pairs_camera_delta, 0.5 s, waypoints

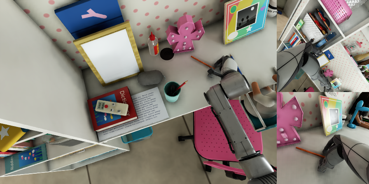R 337 -107 893, -23 5 97, 60 -78 18, 12, tips 16 31 122, 18 71 123, 7 47 80, -11 43 72. L -195 304 153, 62 -71 34, 74 40 -54, 104, tips 9 10 133, 25 -112 135, 7 -113 135, -11 -113 131. Camera 1618, -14 -32 -94

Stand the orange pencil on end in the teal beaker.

R: position x=+0 y=+1 z=+1 rotation rx=-0.3 ry=+0.0 rz=+0.1 grip=-6 thumb thumb_x=+1 thumb_y=+4 thumb_z=+0 index index_x=+1 index_y=-5 index_z=+0 middle middle_x=+0 middle_y=+0 middle_z=+0 ring ring_x=+0 ring_y=+1 ring_z=-1 | L: position x=-1 y=-1 z=+1 rotation rx=-0.1 ry=+0.0 rz=+0.0
